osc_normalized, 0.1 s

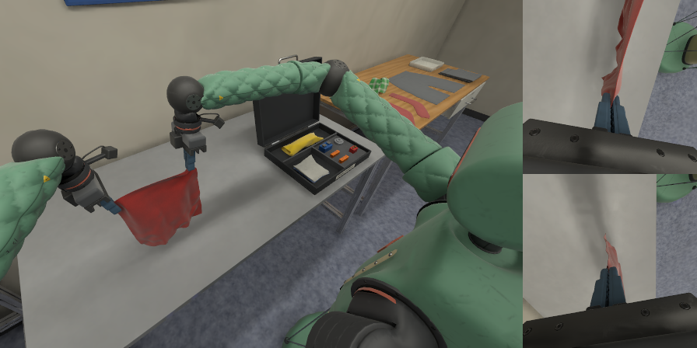R 662 232 311, 0 14 -99, -100 0 0, 2. L 664 450 280, 0 -22 -98, -100 -2 0, 2. Base. Camera 144 409 772, 54 -48 -69, -64 -77 4

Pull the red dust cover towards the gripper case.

[0.000, 0.000, 0.000, 0.000, 0.000, 0.000, 0.98, -0.003, 0.009, 0.061, 0.057, -0.002, -0.019, 0.90, 0.000, 0.000, 0.000]
